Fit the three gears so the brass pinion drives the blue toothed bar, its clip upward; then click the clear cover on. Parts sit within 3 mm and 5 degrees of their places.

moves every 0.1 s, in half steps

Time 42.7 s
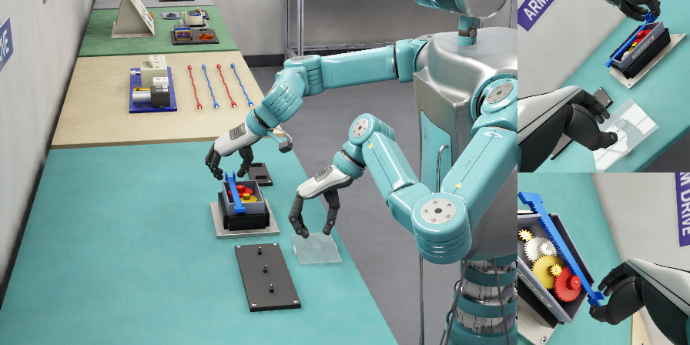C520 R482660709492590544401498487030t515524624i521570625m504569625e527619763 L527670648500600499599500510028t515475625i521432625m504431625e575642584

R507436523 L498522499
R514432546e502458546 L500520500t500496500i500502500m500502500
R523450573e509452573 L499518502t500494500i500505500m500505500
R529474590e519466591 L499516502
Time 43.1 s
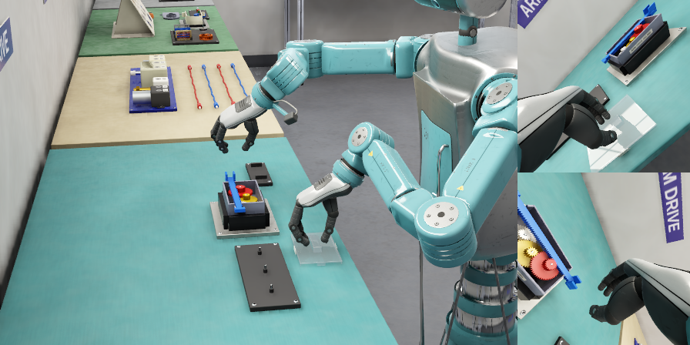C520 R486648721492590544401498487031t515524624i521570625m504569625e527611772 L526674648500600500600500510021t515471625i521435625m504434625e577643584

R533490600e529488598 L500510500t500495500i500505500m500505500
R532492601e538496598 Lt500495500i500505500m500505500
R533494600e545496595 Lt500495500i500505500m500505500
R531494594 Lt500499500i500501500m499500500
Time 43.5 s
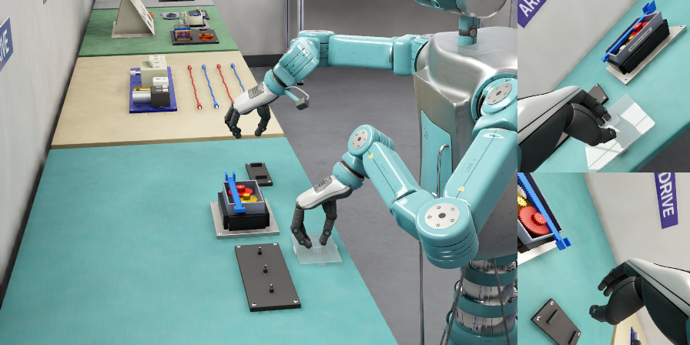C520 R493646742492590544401498487031t515524624i521570625m504569625e535609793 L526675648500600500600500510015t515469625i521439626m504439626e578644584

R524494576 L500500500501500498500t501489496i500506497m500502498
R517496553 Lt502479492i499512495m500505497
R509498527 Lt503474489i499516493m501508496
Li499516494
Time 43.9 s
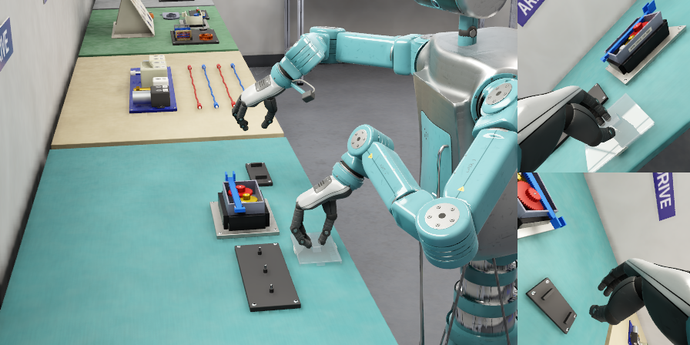C520 R496645752492590544401498487031t515524624i521570625m504569625e543609804 L527675648501600500600499510012t515466624i521439625m504438625e578644584

R500500500 Li499517494m500509497
hold
L500498500
L500482500
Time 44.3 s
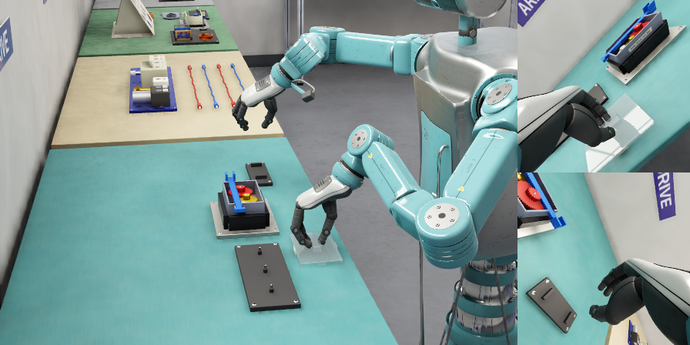C520 R496646752493590544401498487031t515524624i521570625m504569625e543609804 L527674648501600500600499510012t515466624i520439625m503439625e578644584

L500458500e482478498
L500430500
L496412502
L483408520e442438518
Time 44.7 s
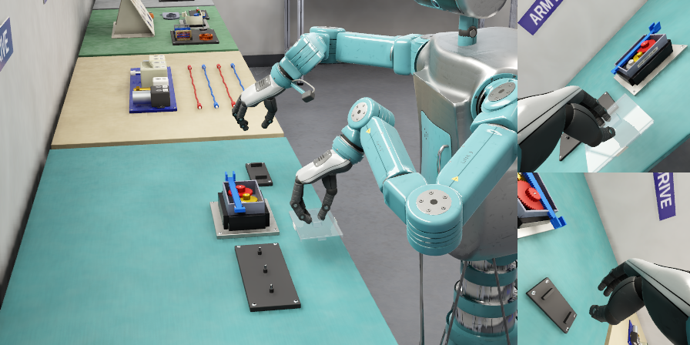C520 R496645752492590544401498487031t515524624i521570625m504569625e543609804 L526659649500600500600500510012t515466624i520439625m503439625e572638585

L467416538e429416524
L447444559500498500500e426416544
L434476574e431432559
L427494582500498500500e438456570
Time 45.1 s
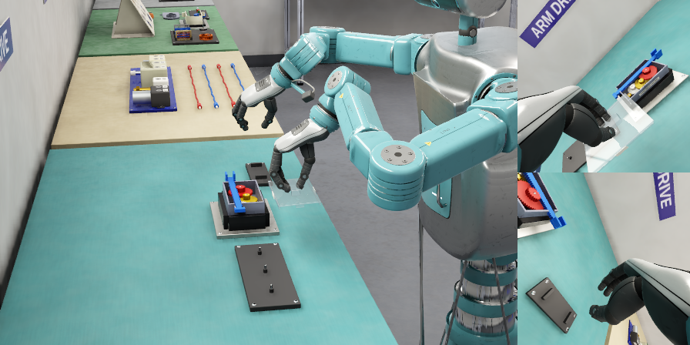C520 R496646752493590544401498487031t515524624i521570625m504569625e543608804 L514649662501600500599499511012t515466624i520439625m503439625e557622594

L426500583t502477491
L426500583502498501500
L426502583
L427506582501498503500
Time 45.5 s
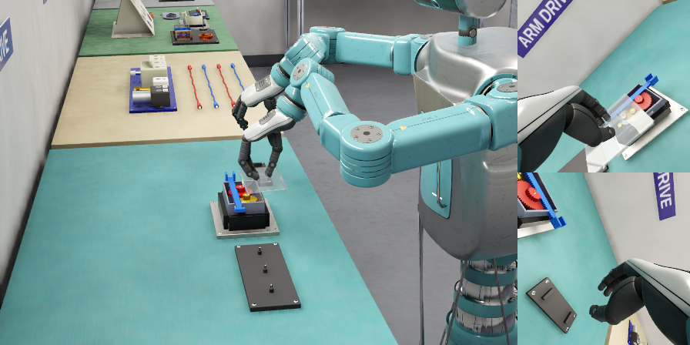C520 R496645752493590544401498487031t515524624i521570625m504569625e543609804 L498649680501600500599499512012t515466624i520439625m503439625e546618612

L434512574
L454528552
L474540527502500501500
L490530508
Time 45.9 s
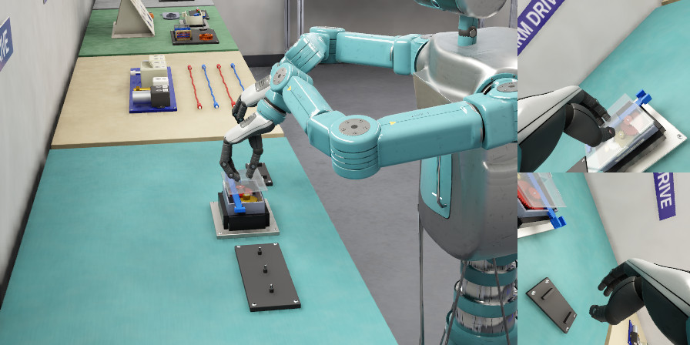C520 R496646752492590544401498487031t515524624i521570625m504569625e543609804 L490654689501600500599499513012t515466624i520439625m503439625e543619626

R500500500 L497512501
hold
hold
L500504500501502503500e500496496
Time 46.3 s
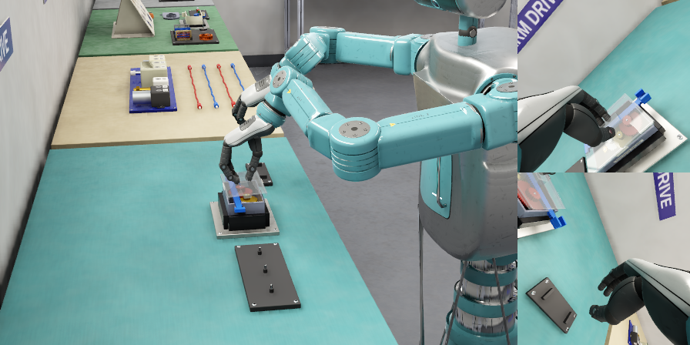C520 R496645752492590544401498487031t515524624i521570625m504569625e543609804 L490655689500600500599499513012t515466624i520439625m503439625e543620626

L502506501499504506500t501477491
L503508499499504506500
L503512499500504504500
L500516500501502503500
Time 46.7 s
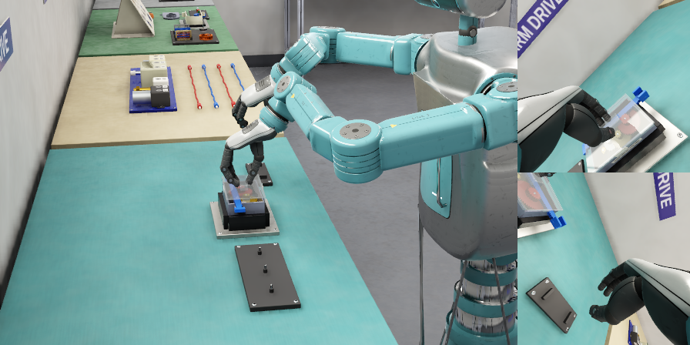C520 R496646752493590544401498487031t515524624i521570625m504569625e543609804 L490658689496600500599504510012t514466624i520439625m503439625e544621624

L498516499
L500510500
hold
L500502500
hold
L500504500
L500508500
L500512500
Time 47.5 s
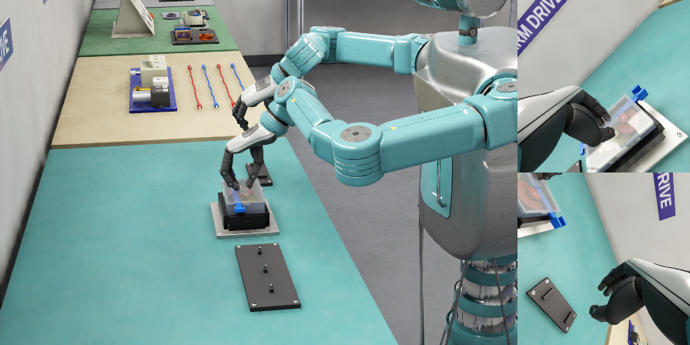C520 R496645752492590544401498487031t515524624i521570625m504569625e543608804 L490660689496600500599504510012t514466624i520439625m503439625e544622624

L500518500
L500524500
L500530500
L500532500t504476491m501508497
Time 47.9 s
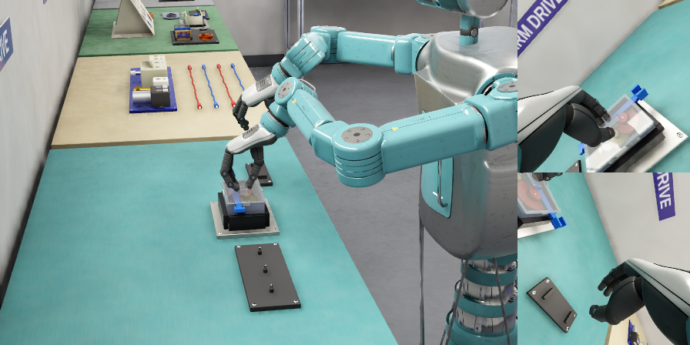C520 R497645752492590544401498487031t515524624i521570625m504569625e543608804 L490660689495600501599505510012t514466624i520439625m503439625e544623624

L500532500
hold
L500524500
L500514500
L500504500
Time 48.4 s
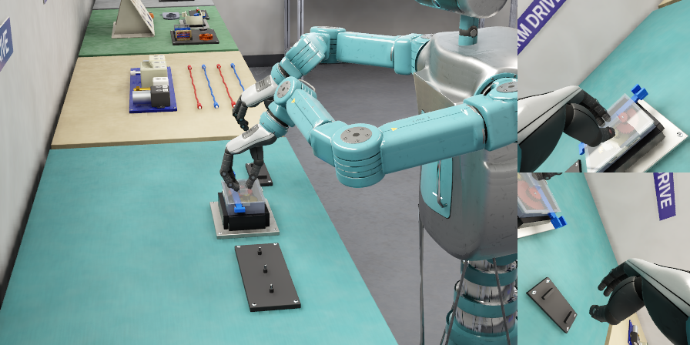C520 R496646752493590544401498487031t515524624i521570625m504569625e543609804 L490660689496600500599504510012t515466624i520439625m504439625e544623624

L500496500
L500494500
hold
hold
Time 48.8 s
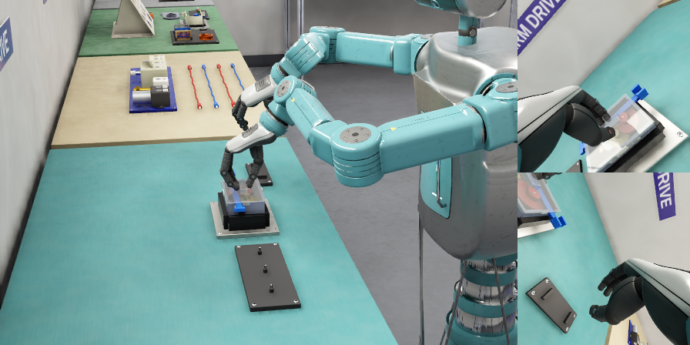C520 R496645752493590544401498487031t515524624i521570625m504569625e543609804 L490659689496600500599504510012t515466624i520439625m504439625e544622624

hold
L500500500
L500502500t502481493i500512495m501506497
Lt500494498i500504499m500502499
Lt500501500i500499500m500499500
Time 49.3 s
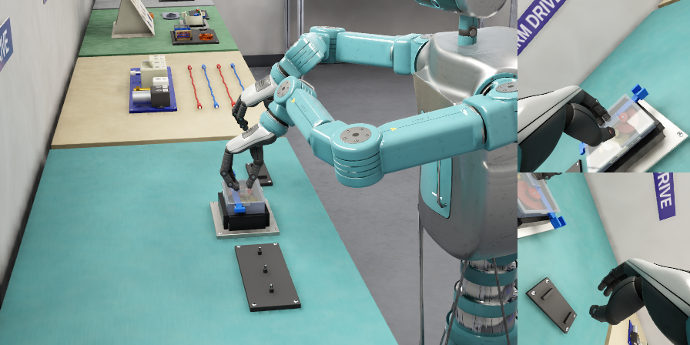C520 R496645752492590544401498487031t515524624i521570625m504569625e543608804 L490660689496600500599504510013t515466624i521438625m504438625e544623624

Lt500501500i500499500m500499500
Lt500502500i500498500m500498500
Lt500502500i500498500m500498500
Lt500504500i500496500m500496500
Li500498500m500498500
hold
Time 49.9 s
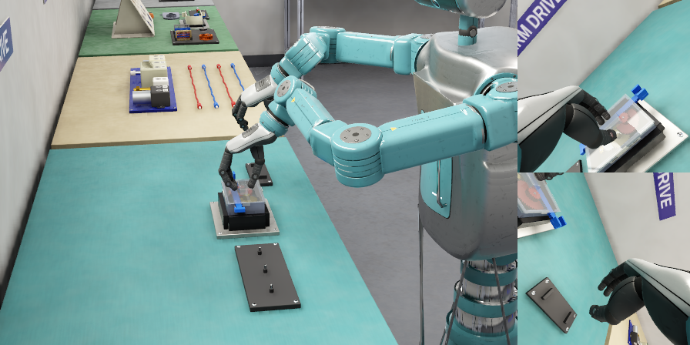C520 R496645752493590544401498487031t515524624i521570625m504569625e543608804 L490659689496600500599504510022t515471624i520434626m504434625e544623624

hold
L500498500
L500484500
L500464500i501500500
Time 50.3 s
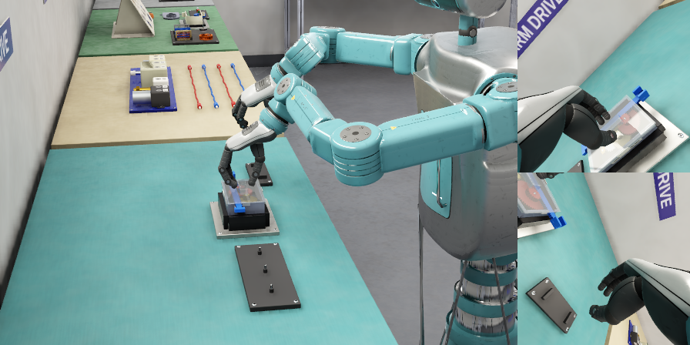C520 R496646752493590544401498487031t515524624i521570625m504569625e543609804 L490658689496600500599504510023t515472624i520434626m504434625e544622624

L506440494e494464494
L512426484e495456485
L524428465
L534440448
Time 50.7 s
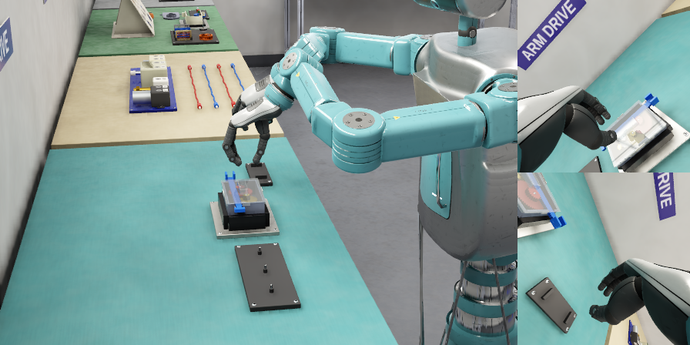C520 R496646752493590544401498487031t515524624i521570625m504569625e543609804 L493643684496600500599504510023t515472624i521434626m504434625e544615620

L541452436
L543462437
L536472449
L524482465
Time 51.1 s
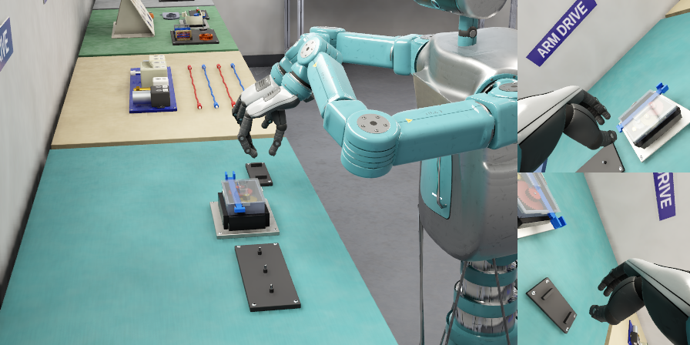C520 R496645752492590544401498487031t515524624i521570625m504569625e543609804 L502635672495600500599504510023t515472624i521434626m504434625e547612608

L511492481
hold
hold
hold
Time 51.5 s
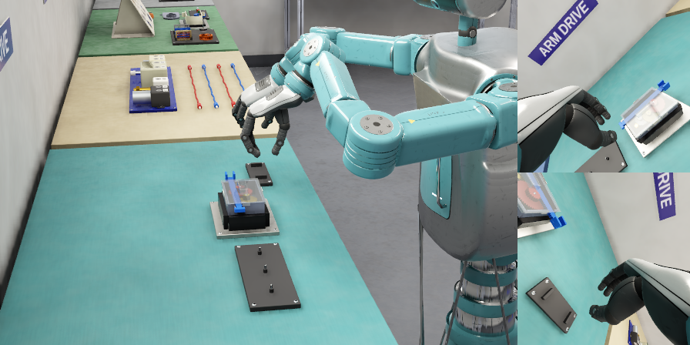C520 R496646752493590544401498487031t515524624i521570625m504569625e543609804 L502634670496600500599504510023t515472624i521434626m504434625e548612606

hold
hold
hold
hold
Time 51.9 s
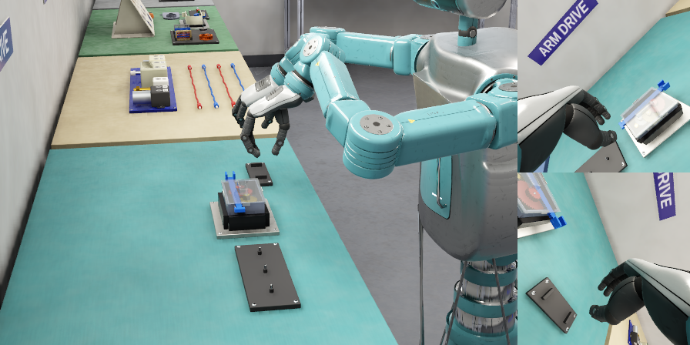C520 R496645752493590544401498487031t515524624i521570625m504569625e543609804 L502634670496600500599504510023t515472624i521434626m504434625e548612606

hold
hold
hold
hold
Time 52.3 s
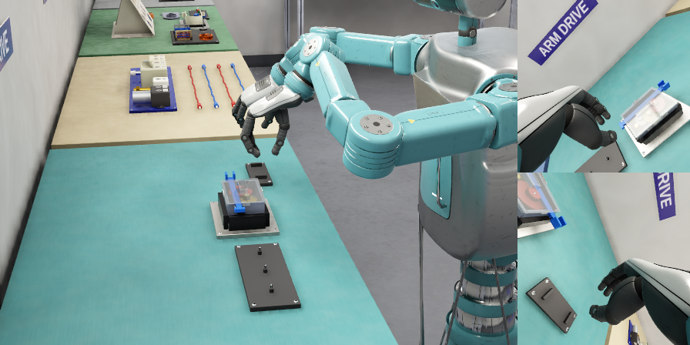C520 R496645752493590544401498487031t515524624i521570625m504569625e543609804 L502634670496600500599504510023t515472624i521434626m504434625e548612606

done
